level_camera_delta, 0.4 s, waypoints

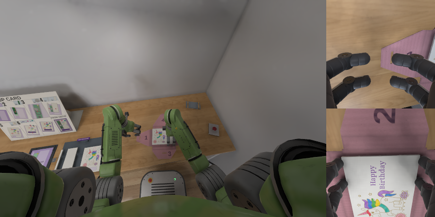R 48 726 281, 0 100 0, 4 0 -100, 110, tips 18 -63 148, 18 64 148, -18 64 148, -18 -63 148. L -196 687 280, 17 99 1, 98 -17 4, 27, tips 18 22 131, 18 -22 130, -18 -22 130, -18 22 130. Base. Head -2 55. Camera 742, 0 82 57, 100 0 0

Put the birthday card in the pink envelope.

R493501510500500500485t500509502i500484502m500484502r500516502 L500501501500500500499t500501500i500500500m500500500r500500500 B500500500 E500499
